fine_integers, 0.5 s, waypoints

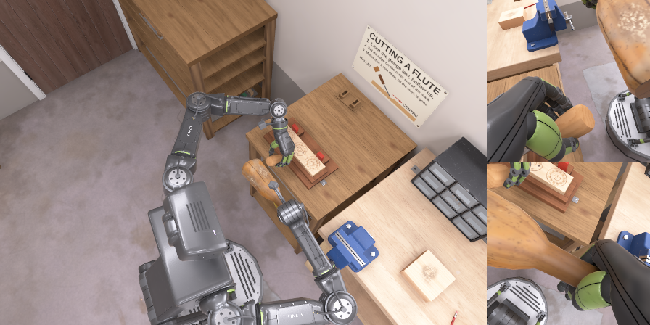R 341 36 1036, -41 8 -91, 90 19 -39, 0, tips 13 52 118, 20 41 122, 5 35 117, -11 44 118, -27 47 108. L 422 269 982, -41 -10 -91, -34 94 5, 31, tips 6 -21 123, 20 -67 125, 4 -68 126, -12 -67 122, -27 -64 109. Base. Camera 107 -254 2278, 14 39 -91, 93 -37 -2
34082,3557,103635,-17695,-21035,2947,0,1289,5155,11761,2035,4110,12191,529,3482,11738,-1084,4394,11819,-2683,4708,10797,42165,26949,98225,4854,-26602,326,3148,634,-2100,12349,1991,-6688,12490,388,-6809,12574,-1244,-6716,12189,-2696,-6444,10936,0,0,0

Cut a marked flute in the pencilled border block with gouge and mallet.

32482,3621,104663,-17110,-20982,2789,0,1982,7842,10264,1728,1868,10761,467,3469,11781,-1128,4346,11851,-2709,4639,10760,42242,27059,98026,4861,-26592,338,1604,1680,-6582,10569,2024,-4612,11721,472,-5279,11964,-1195,-6107,11993,-2704,-6438,10938,8,7,-1
